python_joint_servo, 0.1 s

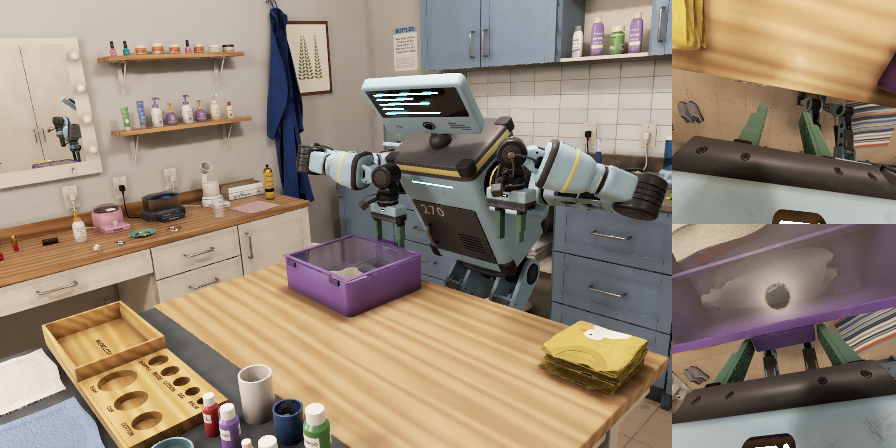R joints 133 21 -94 129 -79 83 -73, 319 -43 109, -1 0 -100, 0 -100 0, 88. L joints 138 89 -77 140 115 -109 55, 288 366 202, 1 1 -100, 0 -100 -1, 45. Torso joints 368. Base. Camera 1379 1113 619, -57 -77 -27, -79 61 -7
right.servo_j([2.322, 0.365, -1.641, 2.257, -1.383, 1.444, -1.270])
right.gripper.move(0.088)
left.servo_j([2.414, 1.551, -1.343, 2.446, 2.001, -1.911, 0.963])
left.gripper.move(0.045)
torso.move(0.368)
base.move(0.000, 0.000, 0.000)

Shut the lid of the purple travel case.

right.servo_j([2.320, 0.366, -1.640, 2.251, -1.376, 1.446, -1.278])
right.gripper.move(0.095)
